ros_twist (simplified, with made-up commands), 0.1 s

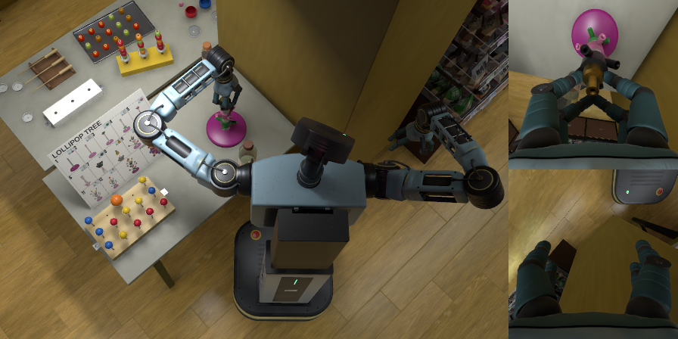R 276 -385 243, 0 0 -100, 0 100 0, 112, tips 19 -66 131, 19 66 131, -19 66 131, -19 -66 131. L 426 237 247, -10 -11 -99, 83 -56 -2, 21, tips 19 18 129, 19 -19 131, -19 -5 125, -19 6 125. Base. Camera -493 187 1897, 37 -2 -93, 1 -100 3

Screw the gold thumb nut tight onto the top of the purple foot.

right_twist: {linear: {x: 0.000, y: 0.000, z: 0.000}, angular: {x: 0.00, y: 0.00, z: 0.00}}
right_gripper: {position: 0.112}
right_thumb: {thumb_x: 0.000, thumb_y: 0.000, thumb_z: 0.000}
right_index: {index_x: 0.000, index_y: 0.000, index_z: 0.000}
right_middle: {middle_x: 0.000, middle_y: 0.000, middle_z: 0.000}
right_ring: {ring_x: 0.000, ring_y: 0.000, ring_z: 0.000}
left_twist: {linear: {x: -0.008, y: 0.012, z: 0.001}, angular: {x: 0.06, y: 0.04, z: -0.99}}
left_gripper: {position: 0.006}
left_thumb: {thumb_x: 0.008, thumb_y: -0.036, thumb_z: -0.019}
left_index: {index_x: 0.000, index_y: 0.048, index_z: -0.040}
left_middle: {middle_x: 0.000, middle_y: 0.047, middle_z: -0.029}
left_ring: {ring_x: 0.000, ring_y: -0.045, ring_z: -0.028}
cmd_vel: {linear: {x: 0.000, y: 0.000}, angular: {z: 0.00}}
